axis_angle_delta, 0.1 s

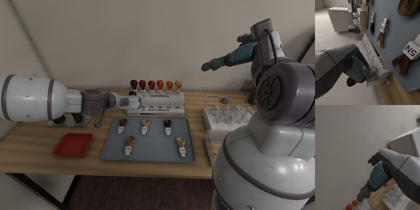R 673 25 402, 62 68 -39, 79 -52 33, 119, tips 21 -14 152, 30 130 154, 6 130 155. L 710 398 78, 76 34 -56, -43 90 -2, 8, tips 23 -37 154, 23 -77 155, 9 -55 83. Camera 226 35 541, 71 32 -63, 42 -91 0

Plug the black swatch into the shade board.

right position: 0.0 0.0 0.0; thumb: 0.0 0.0 0.0
left position: -0.1 0.0 -0.3; rotation: 0.77 -0.29 0.58 0.9; gripper: 0.0; thumb: 0.0 -0.5 -0.1; index: 0.1 0.4 -0.1; middle: 0.0 0.0 0.0
